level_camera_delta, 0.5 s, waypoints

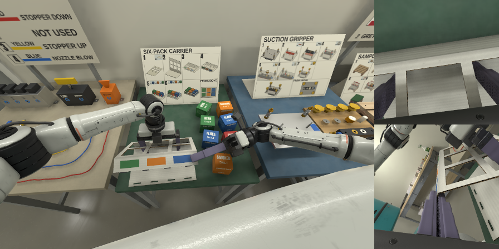R 24 425 192, -94 10 -34, -3 94 34, 2. L -110 561 281, 1 99 -13, 100 0 9, 128. Base. Head -15 52. Camera 577, 0 79 62, 100 0 0

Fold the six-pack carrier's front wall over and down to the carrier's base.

R503511498536475489498 L499505499499501500501 B500500500
